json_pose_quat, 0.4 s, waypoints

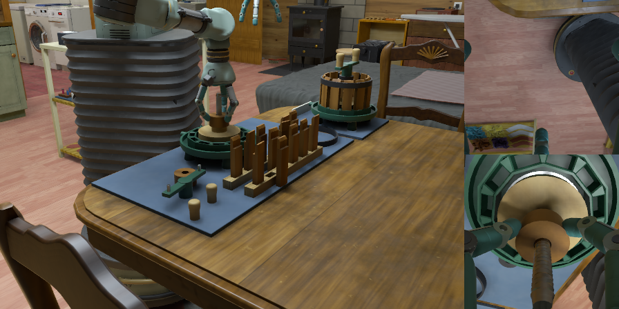R 386 -334 834, 0 -1 -100, -84 54 -1, 47, tips 0 -31 147, 27 16 146, -28 16 146. L 414 197 1044, 0 0 -100, 0 -100 0, 142, tips 0 82 147, 71 -41 147, -71 -41 147. Base. Camera 664 -1477 1186, -19 91 -37, 98 20 -1
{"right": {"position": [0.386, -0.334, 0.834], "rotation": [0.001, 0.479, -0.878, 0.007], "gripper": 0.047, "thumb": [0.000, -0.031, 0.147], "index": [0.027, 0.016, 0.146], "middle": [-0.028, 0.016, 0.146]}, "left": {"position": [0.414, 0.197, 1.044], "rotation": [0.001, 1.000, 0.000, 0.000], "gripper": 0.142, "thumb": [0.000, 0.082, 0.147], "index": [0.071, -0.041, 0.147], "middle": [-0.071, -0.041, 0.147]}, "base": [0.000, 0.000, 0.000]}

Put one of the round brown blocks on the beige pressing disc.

{"right": {"position": [0.386, -0.334, 0.833], "rotation": [0.000, 0.479, -0.878, 0.007], "gripper": 0.054, "thumb": [0.000, -0.036, 0.147], "index": [0.030, 0.017, 0.147], "middle": [-0.031, 0.018, 0.147]}, "left": {"rotation": [0.000, 1.000, 0.000, -0.001]}}
